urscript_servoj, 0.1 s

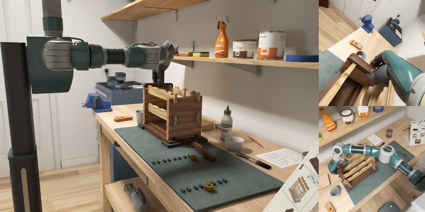R joints 89 0 -80 50 109 -71 -48, 596 190 260, -1 -1 -100, -9 100 -1, 17, tips 14 28 125, 20 61 126, 4 61 125, -12 59 122, -28 57 110. Torso joints 807. Base. Camera -15 -1171 448, 41 89 -21, 91 -42 1
servoj([1.5504, -0.0085, -1.4045, 0.8806, 1.9095, -1.2452, -0.8316])
rq_move(209)
set_thumb([0.014, 0.028, 0.125])
set_index([0.020, 0.061, 0.126])
set_middle([0.004, 0.061, 0.125])
set_ring([-0.012, 0.059, 0.122])
set_little([-0.028, 0.057, 0.110])
set_torso([0.807])
set_base([0.000, 0.000, 0.0000])

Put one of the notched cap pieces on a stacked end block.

servoj([1.5402, -0.0105, -1.4072, 0.8793, 1.9035, -1.2399, -0.8359])
rq_move(247)
set_thumb([0.016, 0.041, 0.122])
set_index([0.020, 0.051, 0.123])
set_middle([0.004, 0.059, 0.125])
set_ring([-0.012, 0.057, 0.121])
set_little([-0.027, 0.057, 0.110])
